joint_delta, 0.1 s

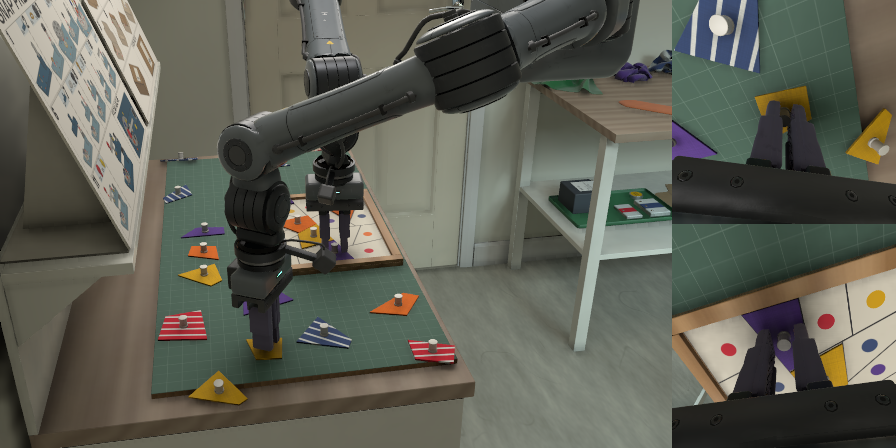R joints 88 -10 -113 83 -67 0 -80, 384 106 888, 0 0 -100, 99 -11 0, 22. L joints 89 46 -116 81 -64 3 97, 525 353 880, 0 0 -100, 50 87 0, 11. Torso joints 467. Base. Camera 574 1246 1499, -15 -88 -44, -99 17 -1

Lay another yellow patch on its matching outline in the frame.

R502500502501498501501500 L504502502503495501501490
